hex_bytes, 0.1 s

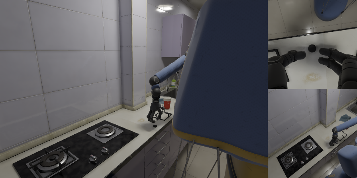R 182 588 1167, 0 100 1, -76 0 -65, 37, tips 0 -30 159, 15 29 160, -15 29 160. Base. Camera 637, 0 25 97, 100 1 0

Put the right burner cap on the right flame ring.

8037FD88A800800800C1C800800800800800800800800800800800800
